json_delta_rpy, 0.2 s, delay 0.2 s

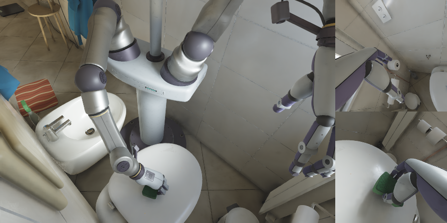R 401 259 500, 0 1 -100, -27 96 0, 47, tips 17 18 137, 25 82 138, 5 82 138, -14 80 134. L 380 518 1103, 0 0 -100, -90 -44 0, 106, tips 17 12 136, 28 -115 137, 6 -116 138, -18 -116 134. Camera 652 402 1380, -57 -26 -78, -48 87 6

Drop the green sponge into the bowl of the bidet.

{"right": {"position": {"x": -3.2, "y": -1.1, "z": 13.3}, "grip": 0.30}}
